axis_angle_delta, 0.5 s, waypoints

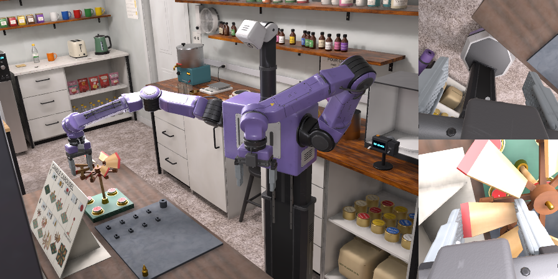R 486 -652 215, 2 -1 -100, -97 26 -2, 63. L 423 185 357, 0 0 -100, 25 -97 0, 94. Base. Camera 1396 831 987, -71 -60 -38, -62 78 -7

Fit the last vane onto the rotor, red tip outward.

right position: -0.3 -0.3 0.5; rotation: 0.45 0.50 -0.74 1.5; gripper: 5.2
left position: 0.1 -0.2 0.0; rotation: 0.90 0.43 -0.02 0.1
base: 0.0 0.0 0.0
